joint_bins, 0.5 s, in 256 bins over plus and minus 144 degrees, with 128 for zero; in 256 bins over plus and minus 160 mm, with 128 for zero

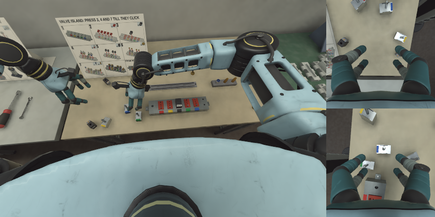R joints 84 12 -99 100 -92 57 -102, 365 124 101, -7 41 -91, 99 15 -1, 63, tips 19 -40 131, 19 40 131, -19 39 131, -19 -40 131. L joints 69 87 -68 120 99 -84 32, 388 321 164, 0 -22 -98, -100 0 0, 61, tips 19 38 131, 19 -38 131, -19 -38 131, -19 39 131. Torso joints 715. Base. Camera 112 -4 571, 39 -4 -92, -9 -100 0

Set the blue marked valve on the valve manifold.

126 122 128 121 128 128 126 145 128 128 128 128 128 128 128 128 128 128 128 128 128 128 128 128 128 128 128 138 128 128 128 128 128 128 128 128 128 128 128 128 128 128 128 128
